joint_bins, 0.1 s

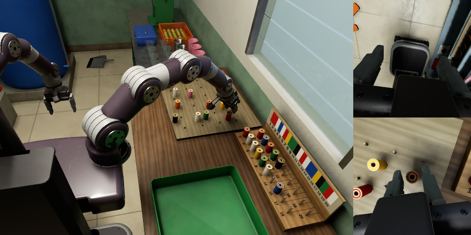R joints 62 54 21 56 0 18 0, 351 -745 97, 23 -44 -87, -89 -47 0, 34. L joints -17 54 11 79 0 36 17, 515 51 55, 0 0 -100, 0 -100 0, 94. Torso joints 774. Base. Camera -461 -263 862, 71 -18 -68, -21 -98 5

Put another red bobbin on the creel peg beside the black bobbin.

128 128 128 128 128 128 128 93 128 128 128 128 128 128 128 255 128 128 128 128
